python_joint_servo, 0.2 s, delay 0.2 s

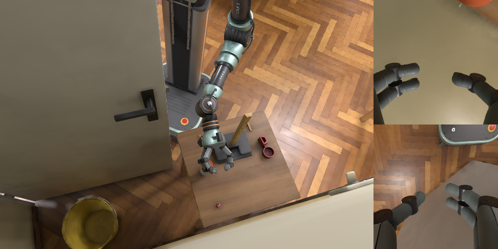R joints -16 0 109 0 -94 -90, 329 -237 48, 0 0 -100, 0 100 0, 29, tips 0 -24 146, 12 22 147, -12 22 147. L joints -14 7 99 -70 -37 21, 522 407 186, 80 57 -21, -59 66 -46, 42, tips 0 30 129, 12 -29 130, -12 -29 130. Torso joints 780. Base. Camera 769 366 1141, -35 -13 -93, -40 92 2
right.servo_j([-0.277, -0.001, 1.910, -0.002, -1.634, -1.571])
right.gripper.move(0.029)
right.move_thumb(0.000, -0.024, 0.146)
right.move_index(0.012, 0.022, 0.147)
right.move_middle(-0.012, 0.022, 0.147)
left.servo_j([-0.242, 0.121, 1.724, -1.222, -0.640, 0.358])
left.gripper.move(0.042)
left.move_thumb(0.000, 0.030, 0.129)
left.move_index(0.012, -0.029, 0.130)
left.move_middle(-0.012, -0.029, 0.130)
torso.move(0.780)
base.move(0.000, 0.000, 0.000)

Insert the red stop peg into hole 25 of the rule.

right.move_index(0.012, 0.023, 0.147)
right.move_middle(-0.012, 0.023, 0.147)
left.servo_j([-0.150, 0.134, 1.659, -1.088, -0.708, 0.622])
left.gripper.move(0.043)
left.move_thumb(0.000, 0.031, 0.129)
left.move_index(0.012, -0.028, 0.131)
left.move_middle(-0.012, -0.030, 0.130)
